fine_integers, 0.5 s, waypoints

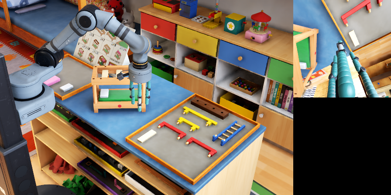R 423 -333 142, 0 1 -100, 22 -98 -1, 56. Base. Camera -576 -1314 1106, 61 57 -55, 69 -73 1
42338,-33255,14203,-31097,-3471,-2,5645,0,0,0

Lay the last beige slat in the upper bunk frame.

39298,-41464,4784,-31399,36,-98,5645,0,-11,0
